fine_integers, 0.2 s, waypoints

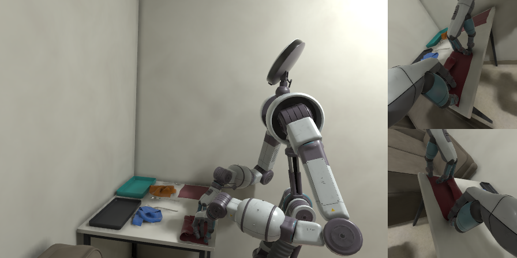R 382 51 19, 0 0 -100, 69 72 0, 0, tips 21 55 150, 30 67 154, 7 67 152. L 376 239 22, 4 -4 -100, -71 70 -6, 22, tips 21 -36 153, 30 -78 155, 6 -78 154. Base. Camera 266 1400 704, 16 -98 -14, -98 -17 6
38178,5100,1947,-11671,-29166,-37,0,2108,5497,15019,2989,6720,15371,657,6669,15198,37639,23912,2216,-11948,28764,-803,2203,2081,-3555,15343,3005,-7779,15487,622,-7818,15447,0,0,0

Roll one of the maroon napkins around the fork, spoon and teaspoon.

38199,5124,1896,-11668,-29169,-21,0,2342,6256,14721,2933,5915,15043,661,6616,15173,37607,24047,2516,-11937,28761,-831,2926,2081,-2855,15442,3005,-7979,15487,622,-8018,15447,-2,-19,1
